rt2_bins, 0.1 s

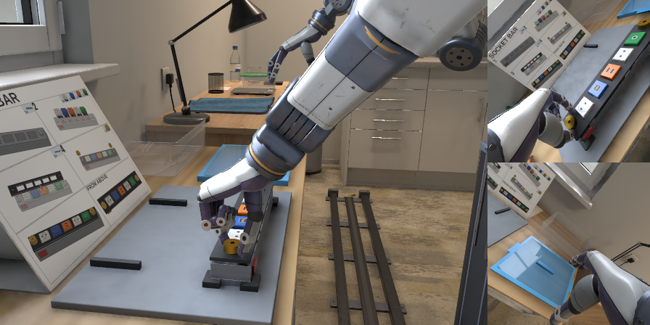R 309 -410 236, 0 0 -100, 100 0 0, 96, tips 15 -12 123, 21 106 124, 4 106 125, -13 107 122, -28 104 102. L 370 234 73, 1 2 -100, -93 36 0, 13, tips 6 -26 124, 24 -65 125, 7 -44 70, -10 -42 62, -22 -41 56. Base. Camera 275 823 368, 13 -95 -28, -99 -14 0

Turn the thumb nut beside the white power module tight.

0 128 128 128 128 128 128 0 128 128 128 128 128 128 128 128 128 128 128 128 128 128 128 128 128 128 128 128 128 217 129 126 128 128 130 128 128 128 128 128 128 128 128 128 128 128 128 128
